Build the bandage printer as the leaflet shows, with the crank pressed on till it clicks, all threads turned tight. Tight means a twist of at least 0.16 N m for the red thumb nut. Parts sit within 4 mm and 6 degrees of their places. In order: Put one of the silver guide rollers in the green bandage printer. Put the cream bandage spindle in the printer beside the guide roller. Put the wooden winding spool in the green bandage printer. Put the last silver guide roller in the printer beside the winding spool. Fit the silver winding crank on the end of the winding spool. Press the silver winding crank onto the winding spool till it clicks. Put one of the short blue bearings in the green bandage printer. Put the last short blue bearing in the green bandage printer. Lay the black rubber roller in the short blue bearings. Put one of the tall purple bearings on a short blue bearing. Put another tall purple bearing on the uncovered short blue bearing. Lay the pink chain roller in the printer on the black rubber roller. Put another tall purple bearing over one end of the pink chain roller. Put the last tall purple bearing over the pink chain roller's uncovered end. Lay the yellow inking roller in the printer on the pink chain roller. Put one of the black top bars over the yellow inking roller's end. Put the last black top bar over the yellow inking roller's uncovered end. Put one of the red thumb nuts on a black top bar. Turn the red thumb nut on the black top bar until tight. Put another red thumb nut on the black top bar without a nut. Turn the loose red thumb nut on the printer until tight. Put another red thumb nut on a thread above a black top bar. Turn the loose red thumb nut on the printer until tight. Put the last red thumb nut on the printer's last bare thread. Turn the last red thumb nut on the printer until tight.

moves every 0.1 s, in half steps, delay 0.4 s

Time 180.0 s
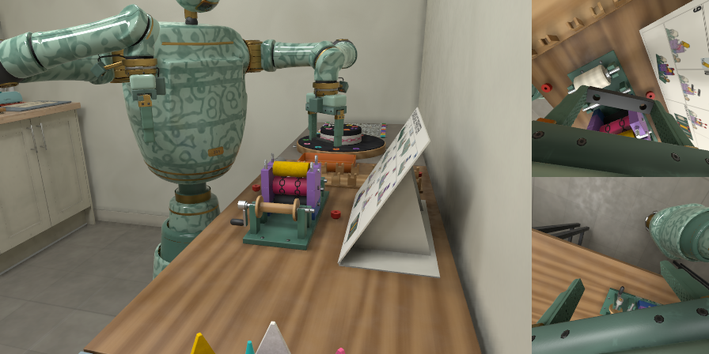C518 R436546464500600500468500595110e366506462 L541565520501600501557501418089e561508586

L476504439498554499500
L484504457498538499500
L494502480498520499500
L499500495
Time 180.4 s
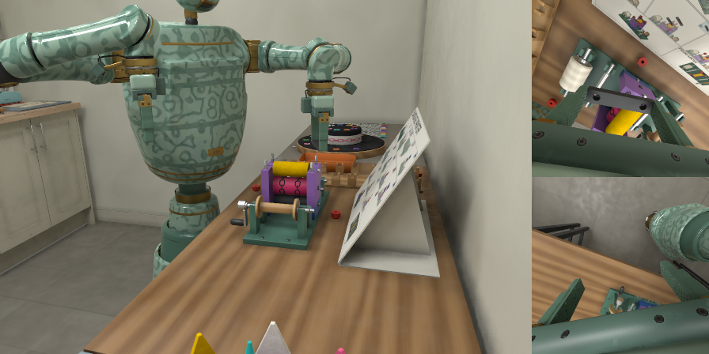C518 R436546464500600500468500595110e366506462 L534563501500600501503501400089e552511570

hold
hold
L501508503501498503500
L501518503501498505500
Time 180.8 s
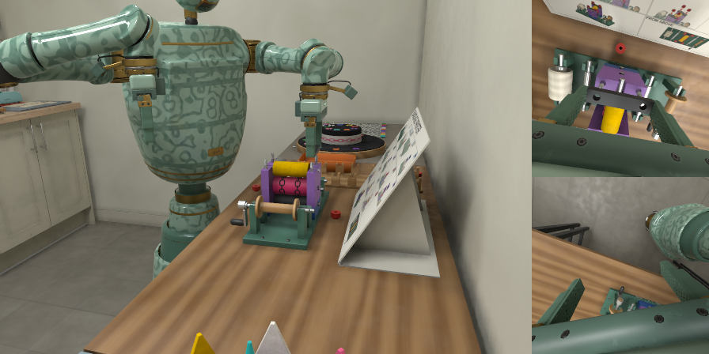C518 R436546464500600500468500595110e366506462 L530564491501600501473501404089e544514561

L502518501
L500514500
L499514502
L499518502
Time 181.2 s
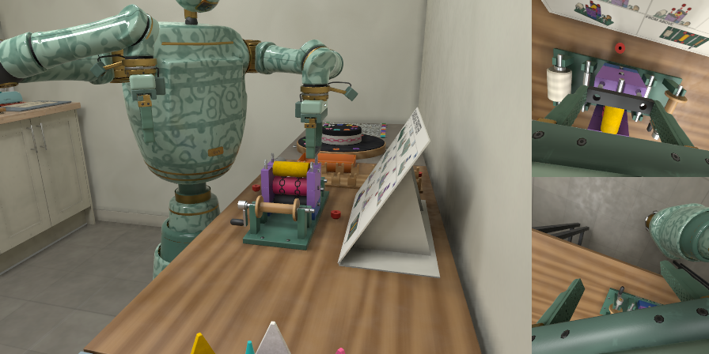C518 R436546464500600500468500595110e366506462 L530565491499600501473501404089e544514561

L500518500
L500518500
L499518502
L499518502
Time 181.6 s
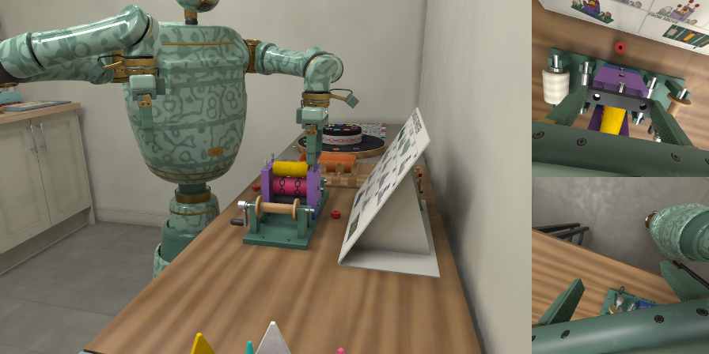C518 R436546464500600500468500595110e366506462 L530568491498600501473501404089e544517561

hold
hold
hold
L500504500499500502513
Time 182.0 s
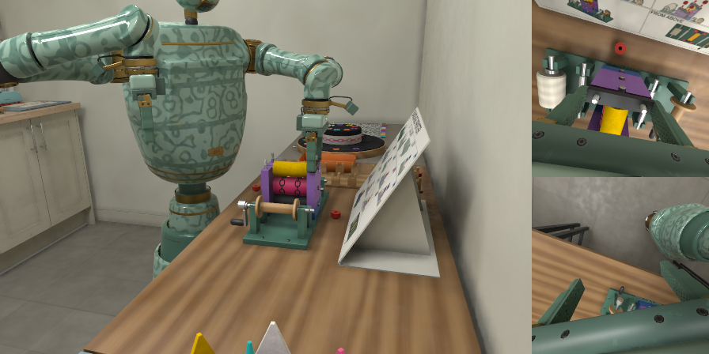C518 R436546464500600500468500595110e366506462 L530573491498600501473501404089e544520561

hold
hold
L499498502
L499486502
L501466503
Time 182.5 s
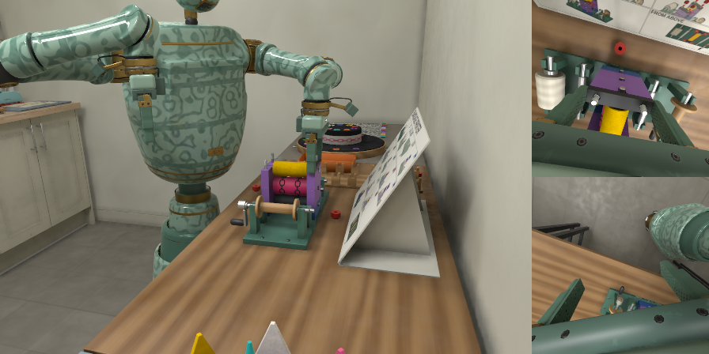C518 R436546464500600500468500595110e366506462 L530574491498600501473500404102e544520561

L508450510
L520446524501498498500
L540458546500496496500
L558484566500496496500
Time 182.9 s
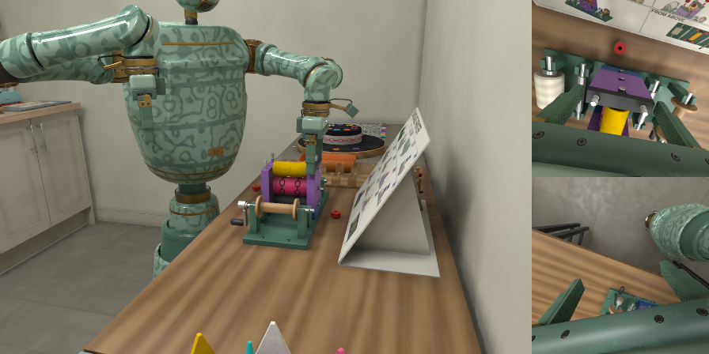C518 R436546464500600500468500595110e366506462 L530573491498600501473500404102e544520562

L569506579499494497500
L573518584500494496500
L572524582502494497500
L572524582502494497500
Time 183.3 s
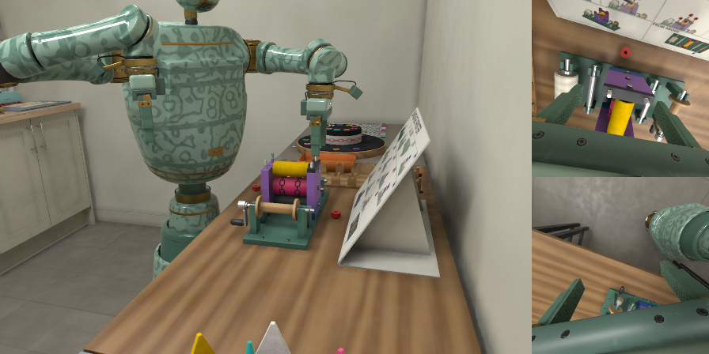C518 R436546464500600500468500595110e366506462 L533564494499600501474500403102e549514566

L572524582500494496500
L572524582500494496500
L571524583500494496500
L572522582501494494500
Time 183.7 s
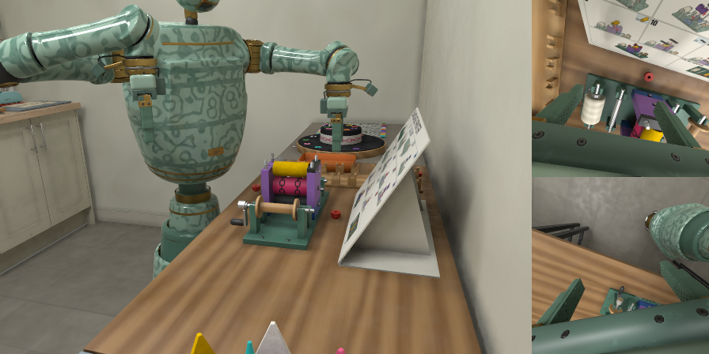C518 R436546464500600500468500595110e366506462 L550566513502600500479501402102e559516584

L572522582501494494500
L570522580499494495500
L570522580499492495500
L572522582500494496500
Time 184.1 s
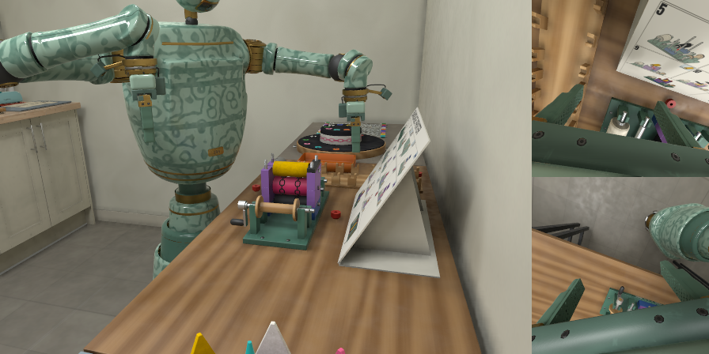C518 R436546464500600500468500595110e366506462 L563571528505600500483501402102e565519602

L572522582500494496500
L570524580499494495500
L572522582499494495500
L572522582499494495500
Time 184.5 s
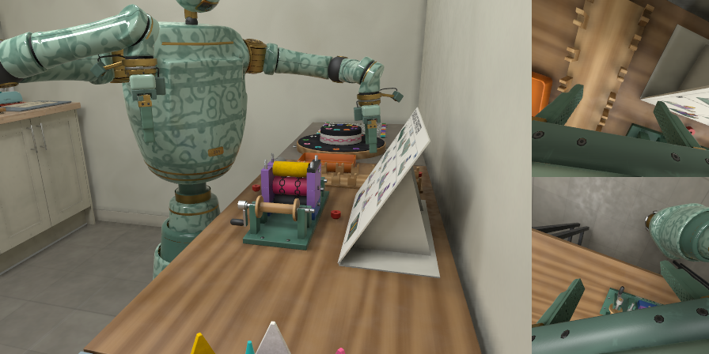C518 R436546464500600500468500595110e366506462 L581576548509600500488501401102e565521619

L573522580499492495500
L570522580500492496500
L570524580499494495500
L570528578500494493500
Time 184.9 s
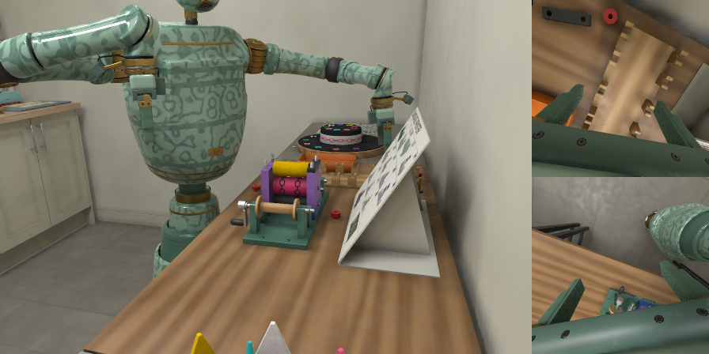C518 R436546464500600500468500595110e366506462 L594581563512599500492501400102e563522632

L561532565
L542538542499498497500
L522532521499498497500
L507516507
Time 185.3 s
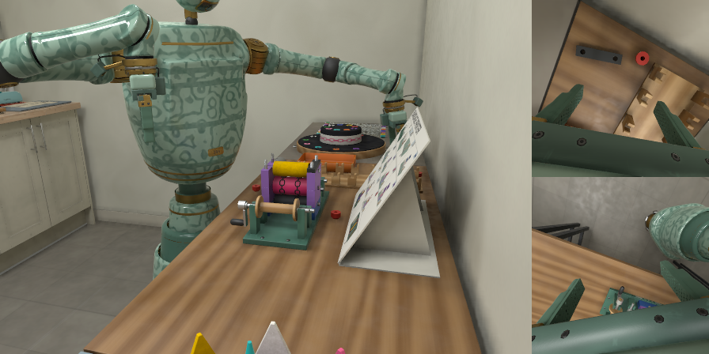C518 R436546464500600500468500595110e366506462 L611586582515599500497500400102e561522641

hold
hold
hold
hold
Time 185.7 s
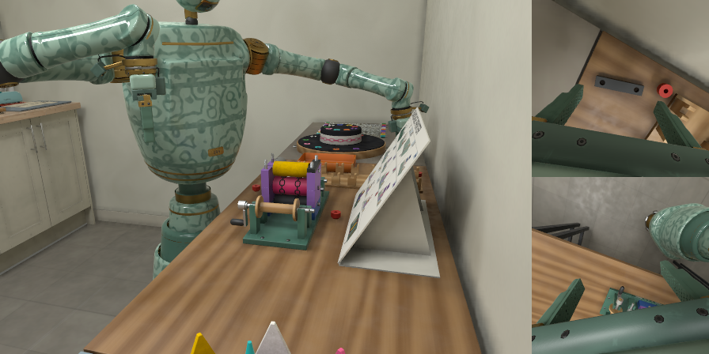C518 R436546464500600500468500595110e366506462 L621594593517598500500500400102e560524641

hold
L498498499
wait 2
L500500500
hold
L500508500
L500524500
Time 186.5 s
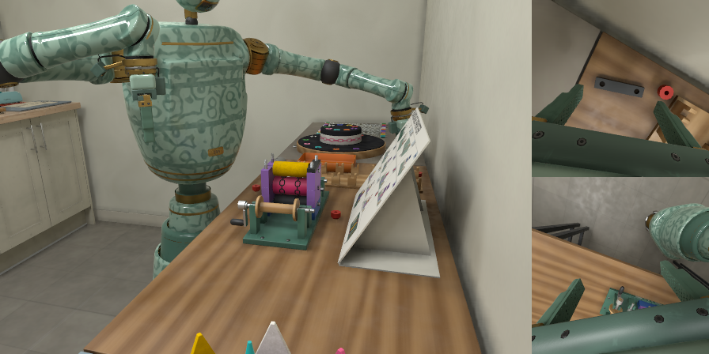C518 R436546464500600500468500595110e366506462 L621594593518598500500500400102e560525641

L502540501
L503548502
L506546501
L504536500
L503522499
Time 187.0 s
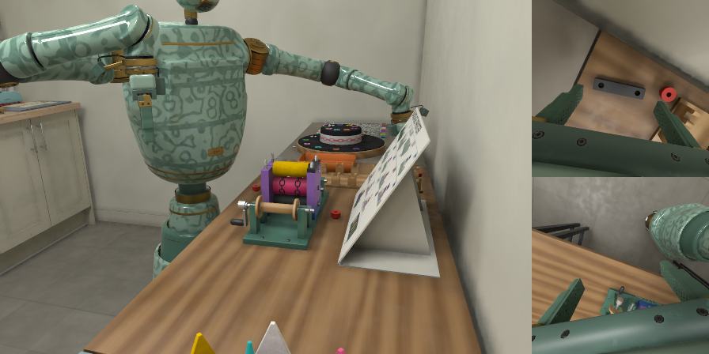C518 R436546464500600500468500595110e366506462 L621596593518598500500500400102e560526641

L502510501
hold
hold
hold
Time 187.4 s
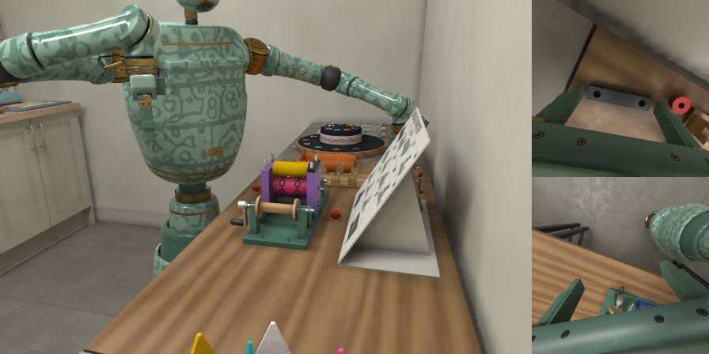C518 R436546464500600500468500595110e366506462 L622607593518598500500500400102e560530637

L499498502500500500481
hold
hold
hold
L498486499
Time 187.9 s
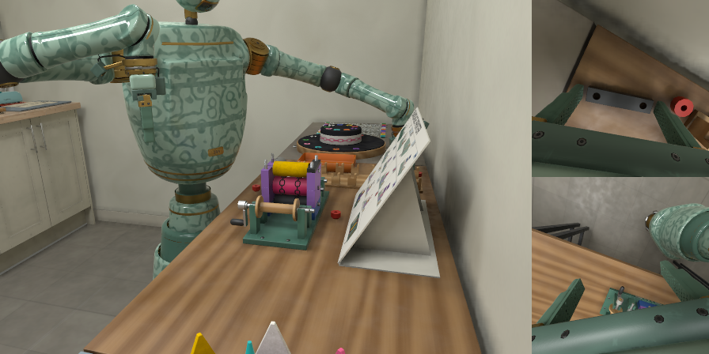C518 R436546464500600500468500595110e366506462 L623607593518598501500501400102e560531637

L498462499500500500492
L489442491
L468430476500502500500
L446432458500504500500
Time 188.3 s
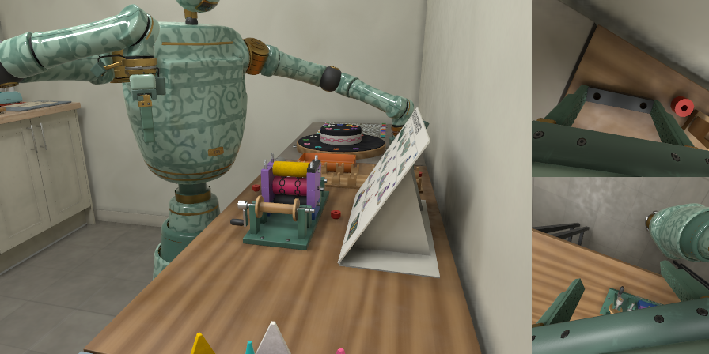C518 R436546464500600500468500595110e366506462 L623607593518598501500501400089e560530637

L427448446501506503500e503474511
L416464437501506503500
L412472432499506502500
L411474431499506502500
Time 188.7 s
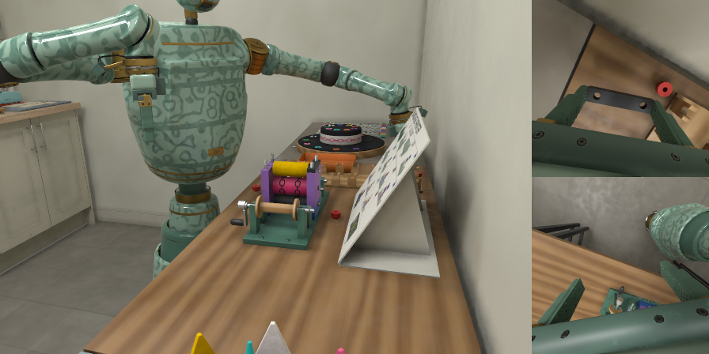C518 R436546464500600500468500595110e366506462 L620597590519598500500500400089e560526640

L411474431501506503500
L409476430501506503500
L411476431500506500500
L411476431500506500500
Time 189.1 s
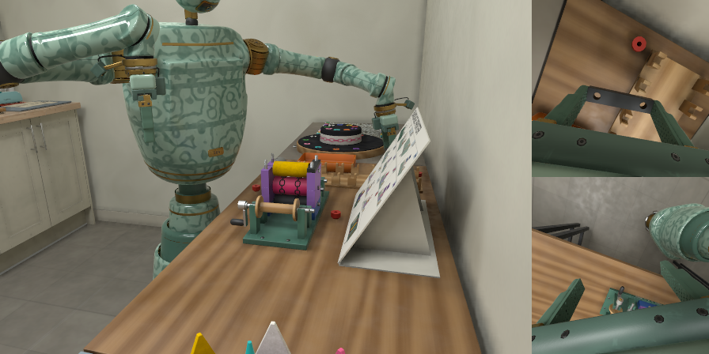C518 R436546464500600500468500595110e366506462 L601587576518598499495500400089e561522641

L411474431499506502500
L411474434501506503500
L411474434
L412474432500506500500
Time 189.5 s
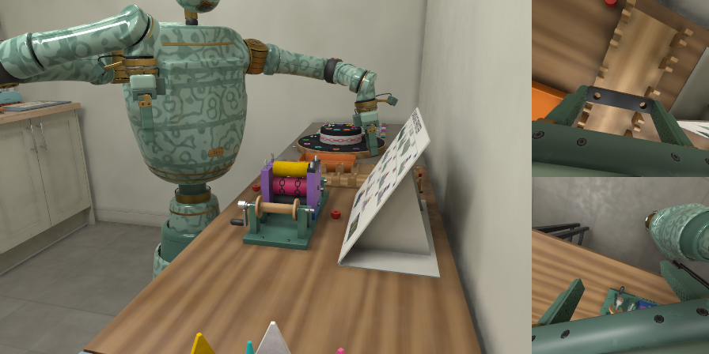C518 R436546464500600500468500595110e366506462 L584582563518598499491500400089e563523634

L412474432500506500500
L412474432499506502500
L411476434499506502500
L411476434500506500500
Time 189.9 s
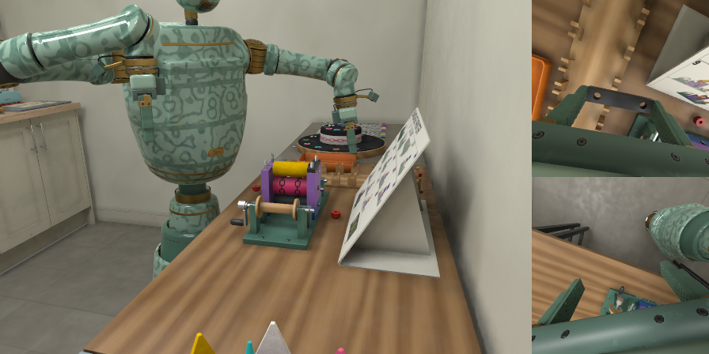C518 R436546464500600500468500595110e366506462 L563576546518598498487501401089e565523621

L411474434500506500500
L412474432499506502500
L412474432499506502500
L411474434499506502500
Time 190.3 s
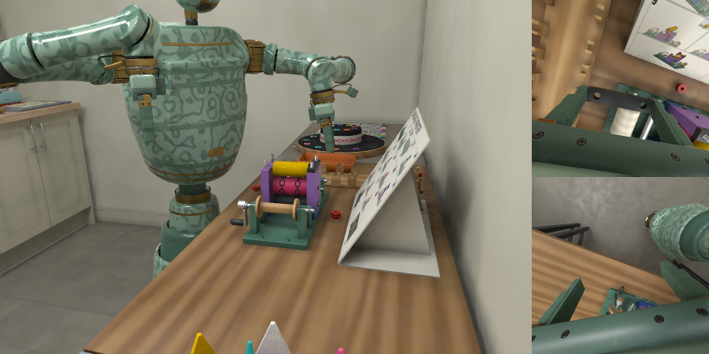C518 R436546464500600500468500595110e366506462 L544571531518598497482501402089e564521602

L411474434500506500500
L411476434500506500500
L414478433499506502500e434488420
L428492445499506502500e442504438
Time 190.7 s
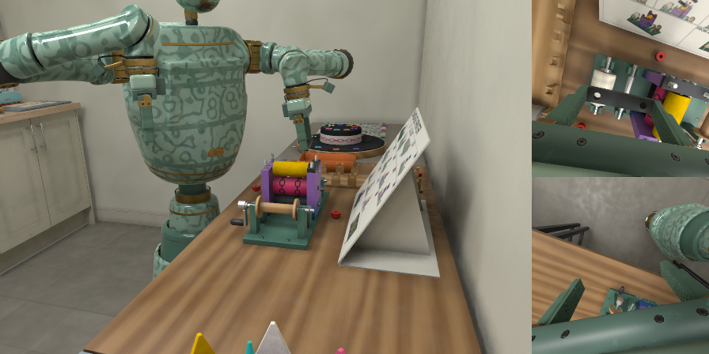C518 R436546464500600500468500595110e366506462 L526566517518598497478501402089e558515580

L450512463
L472520481497502501500
hold
hold
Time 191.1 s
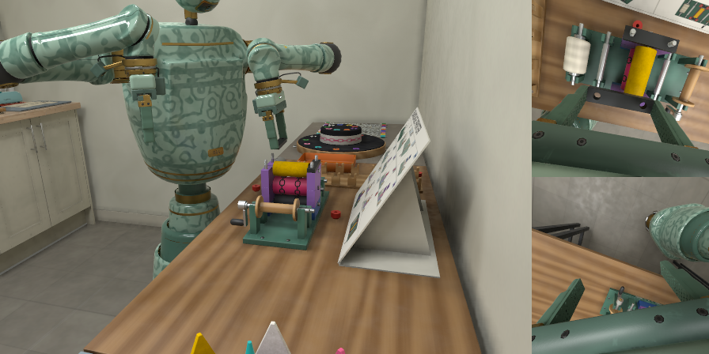C518 R436546464500600500468500595110e366506462 L507561502517598497474501403089e545510562

hold
hold
hold
hold
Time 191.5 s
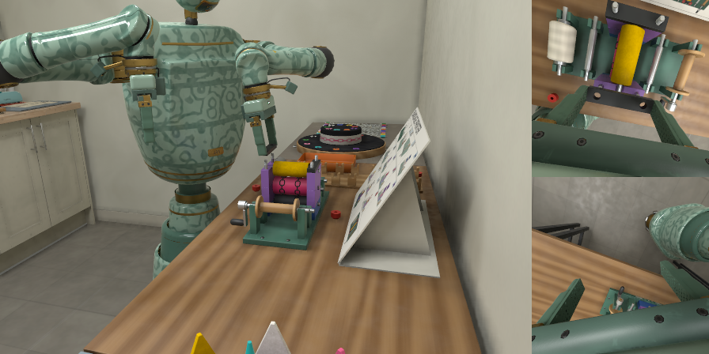C518 R436546464500600500468500595110e366506462 L502564498517598496473500404089e539512556

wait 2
L502508501499500495500
L502516501498500492500
L499518502
L499514502
L500514500
L502516501
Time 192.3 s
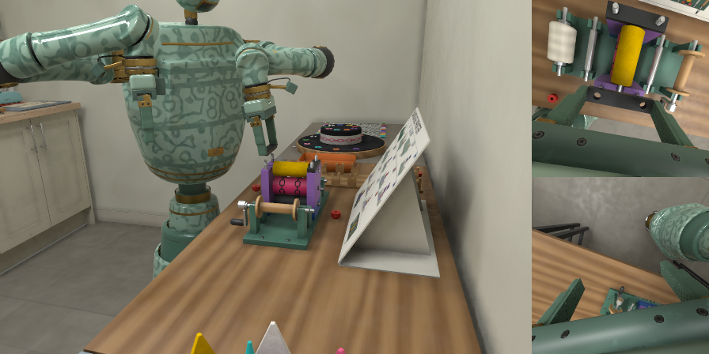C518 R436546464500600500468500595110e366506462 L503565498518598495473500404089e539513556

L499518502
L499518502
L500518500
L500516500
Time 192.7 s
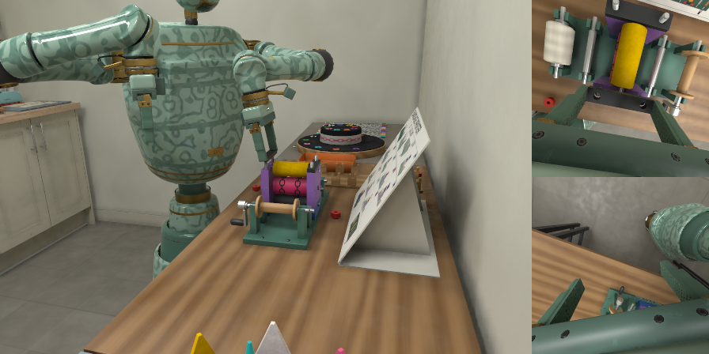C518 R436546464500600500468500595110e366506462 L503568498521598495473501404089e539515556

L499510502
hold
hold
hold
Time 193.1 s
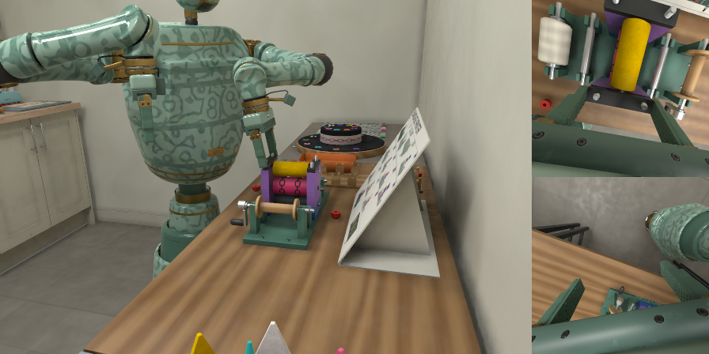C518 R436546464500600500468500595110e366506462 L503572499521598495473501404089e539518556

L502504501500500500510
L502504501500500500508
hold
L499498502
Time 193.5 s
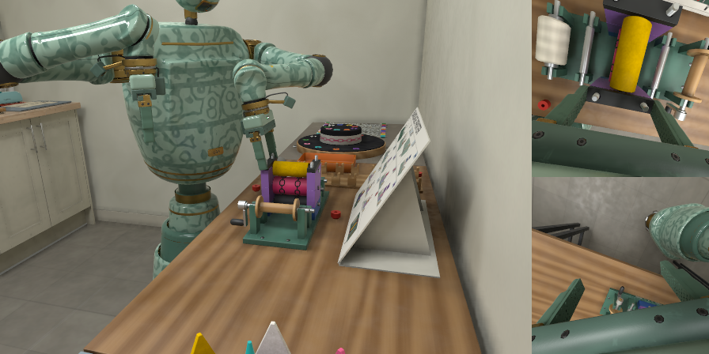C518 R436546464500600500468500595110e366506462 L502573498521598495473500404089e538518556

L499486502
L499466502
L503446499497492501500
L508436498495478504500
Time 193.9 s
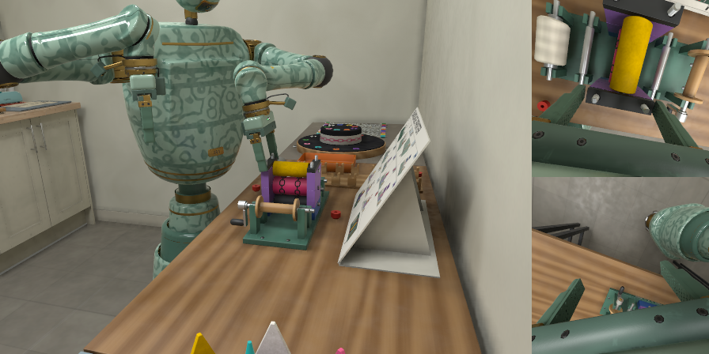C518 R436546464500600500468500595110e366506462 L503574498521598495473501404097e538519556

L517446499493458507500
L529470499488436512500
L537488497486420515500e524488522
L538498495485414517500
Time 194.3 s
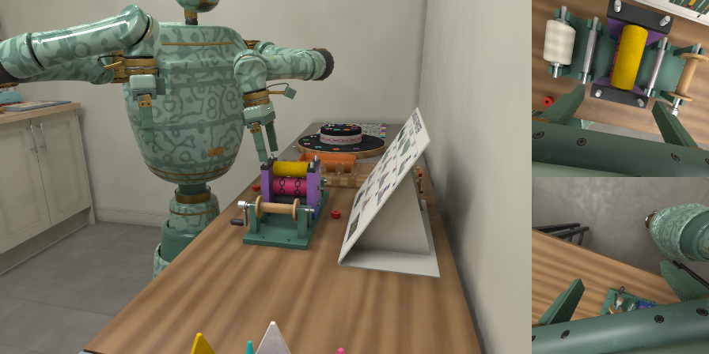C518 R436546464500600500468500595110e366506462 L503566498520598494477499403097e539514556

L538502495487412518500
L538502495490410517500
L538502495491410518500
L538502495493410519500
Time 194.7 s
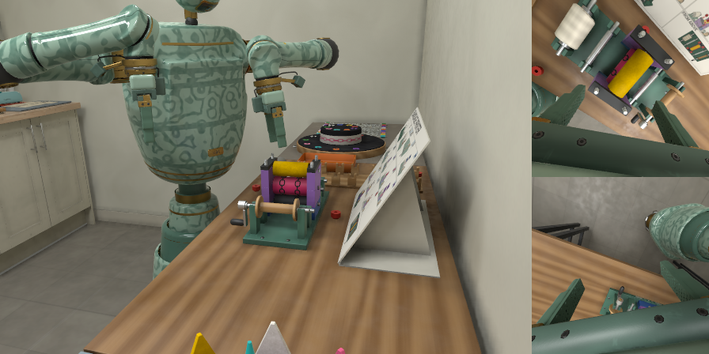C518 R436546464500600500468500595110e366506462 L509560498514599494527490404097e543507559

L540502496496410518500
L539502498496410518500
L537502497497410520500
L537502497500410519500
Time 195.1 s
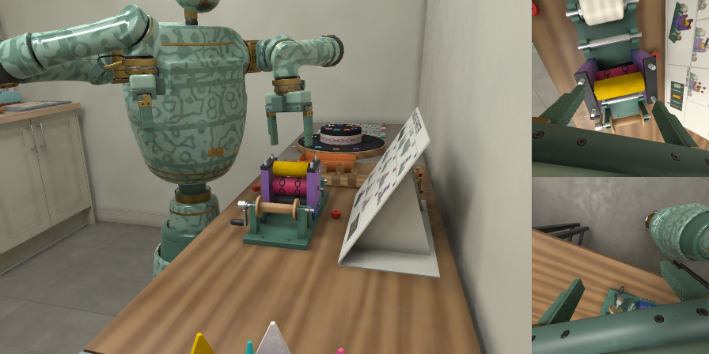C518 R436546464500600500468500595110e366506462 L517561497507599492576490436097e548505564

L538502495502410520500
L538502495504410521500
L538502495506412520500
L537502497508412521500
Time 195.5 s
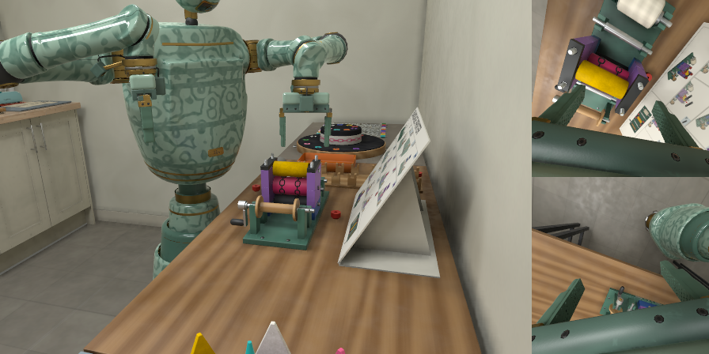C518 R436546464500600500468500595110e366506462 L525561496498600491600501499097e551503569

L537502497510410522500
L540504496513412522500
L538514495515412521500
L536526494515412521500
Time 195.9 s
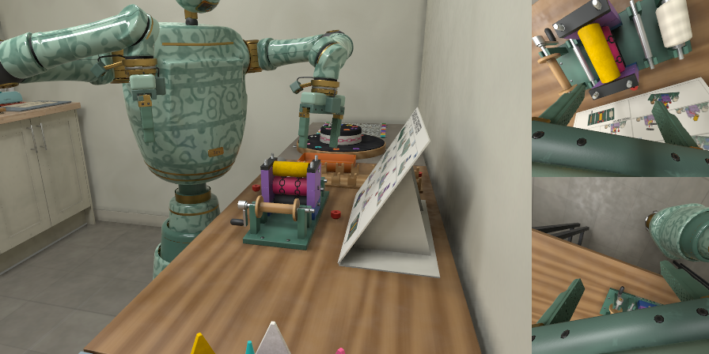C518 R436546464500600500468500595110e366506462 L533562495490599489578514561097e553501571

L534548495515416521500
L529572494516424519500
L519594495514438516500
L510602495510458511500
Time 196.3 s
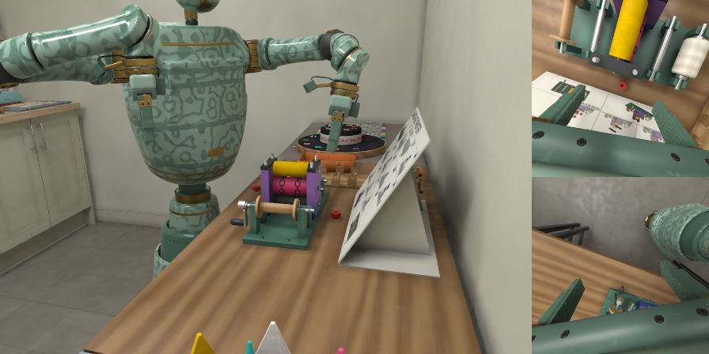C518 R436546464500600500468500595110e366506462 L543564494481597488512514598097e553501572

L504594498504478505500
L498574496501492503500
L497548498
hold
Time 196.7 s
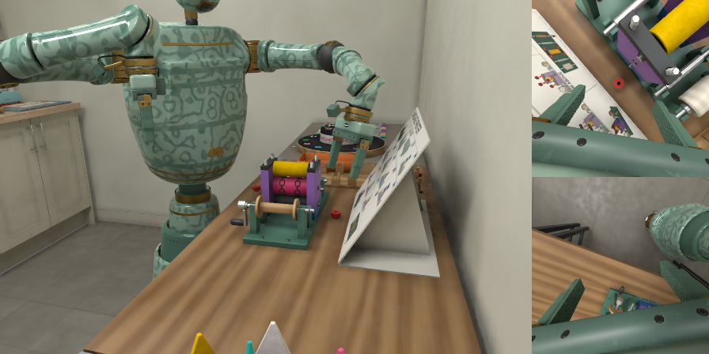C518 R436546464500600500468500595110e366506462 L548578492474596487464503593097e552509569

hold
hold
L499500502
L499500502501500498460
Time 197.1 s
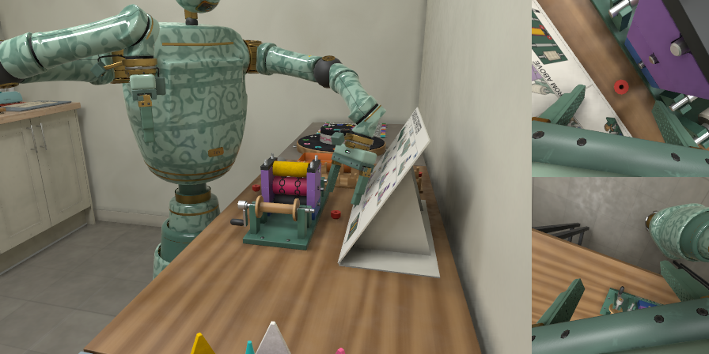C518 R436546464500600500468500595110e366506462 L548595492472595487454499589097e548520566

L499500502500500500460
L500498500498500499465
hold
L500498500500500500500
